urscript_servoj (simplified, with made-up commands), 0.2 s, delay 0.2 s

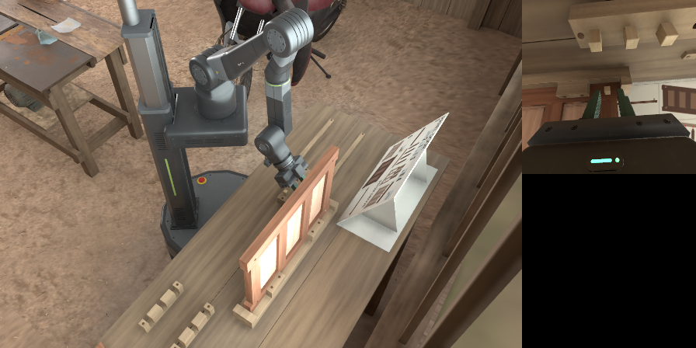R joints 46 57 118 -9 -37 1, 361 -367 866, 54 -40 -74, 60 80 0, 30. Torso joints 534. Base. Camera 193 -1267 2072, 1 63 -77, 100 -4 -1
servoj([0.7946, 0.9867, 2.0682, -0.1644, -0.6539, 0.0158])
rq_move(186)
set_torso([0.534])
set_base([0.000, 0.000, 0.0000])

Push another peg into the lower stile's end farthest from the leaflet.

servoj([0.7201, 0.8733, 2.0244, -0.1427, -0.2239, 0.0472])
set_base([0.000, 0.000, 0.0001])
